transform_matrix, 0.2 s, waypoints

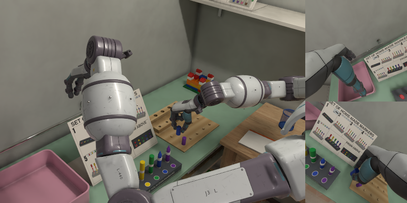R 623 -94 185, 1 1 -100, 100 7 1, 6, tips 21 39 153, 24 75 155, 8 55 79. L 752 316 464, 0 0 -100, -100 0 0, 119, tips 22 14 152, 30 -130 154, 6 -130 154. Base. Camera 22 889 1050, 52 -67 -54, -77 -64 6
right matrix: -0.069 0.998 0.013 0.623 0.998 0.069 0.008 -0.094 0.007 0.013 -1.000 0.185; gripper: 0.006; thumb: 0.021 0.039 0.153; index: 0.024 0.075 0.155; middle: 0.008 0.055 0.079
left matrix: 0.000 -1.000 -0.004 0.752 -1.000 0.000 0.002 0.316 -0.002 0.004 -1.000 0.464; gripper: 0.119; thumb: 0.022 0.014 0.152; index: 0.030 -0.130 0.154; middle: 0.006 -0.130 0.154
base: 0.000 0.000 0.000

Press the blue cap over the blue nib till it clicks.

right matrix: -0.028 1.000 0.010 0.626 1.000 0.028 0.005 -0.046 0.005 0.010 -1.000 0.196; gripper: 0.000; thumb: 0.023 0.049 0.150; index: 0.025 0.066 0.153; middle: 0.008 0.054 0.079
left matrix: 0.000 -1.000 -0.003 0.751 -1.000 0.000 0.000 0.316 0.000 0.003 -1.000 0.464
